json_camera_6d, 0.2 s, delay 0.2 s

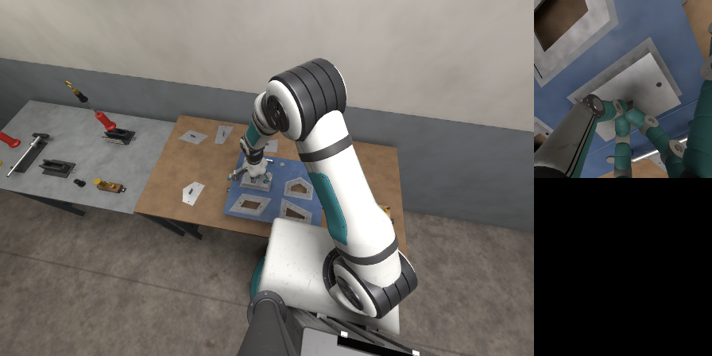R -49 -7 946, 0 45 89, 18 -88 44, 1, tips 0 -5 144, 113 -37 129, 6 8 142, -6 8 142, -43 -14 147. Base. Camera 922, 0 -44 -90
{"arm": {"position": [-0.049, -0.007, 0.946], "rotation": [-0.984, -0.162, 0.080, 0.181, -0.880, 0.439], "gripper": 0.001, "thumb": [0.000, -0.005, 0.144], "index": [0.113, -0.037, 0.129], "middle": [0.006, 0.008, 0.142], "ring": [-0.006, 0.008, 0.142], "little": [-0.043, -0.014, 0.147]}, "base": [0.000, 0.000, 0.000]}

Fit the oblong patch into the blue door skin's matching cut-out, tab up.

{"arm": {"position": [-0.049, 0.000, 0.959], "rotation": [-0.982, -0.173, 0.077, 0.189, -0.881, 0.434], "gripper": 0.000, "thumb": [0.000, 0.003, 0.139], "index": [0.112, -0.036, 0.129], "middle": [0.001, 0.003, 0.138], "ring": [-0.002, 0.004, 0.138], "little": [-0.043, -0.014, 0.147]}, "base": [0.000, 0.000, 0.000]}
